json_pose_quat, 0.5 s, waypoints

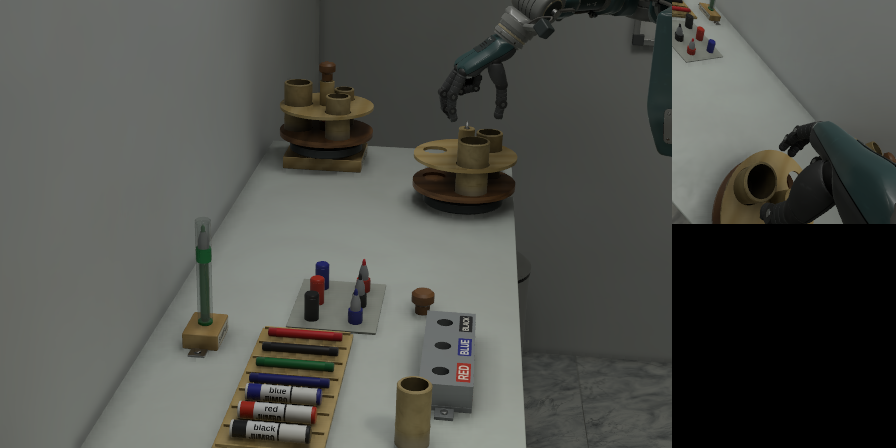R 458 -70 191, 1 -2 -100, 79 61 -1, 68, tips 16 5 124, 24 88 125, 7 88 125, -10 40 63, -21 39 57. Base. Camera -294 1729 723, 46 -81 -36, -86 -50 2
{"arm": {"position": [0.458, -0.070, 0.191], "rotation": [0.008, 0.439, 0.898, -0.008], "gripper": 0.068, "thumb": [0.016, 0.005, 0.124], "index": [0.024, 0.088, 0.125], "middle": [0.007, 0.088, 0.125], "ring": [-0.010, 0.040, 0.063], "little": [-0.021, 0.039, 0.057]}, "base": [0.000, 0.000, 0.000]}

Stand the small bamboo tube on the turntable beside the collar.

{"arm": {"position": [0.459, -0.072, 0.191], "rotation": [0.008, 0.439, 0.898, -0.009], "gripper": 0.069, "thumb": [0.016, 0.004, 0.124], "middle": [0.007, 0.089, 0.125], "ring": [-0.010, 0.040, 0.066], "little": [-0.021, 0.039, 0.060]}, "base": [-0.004, 0.008, 0.011]}
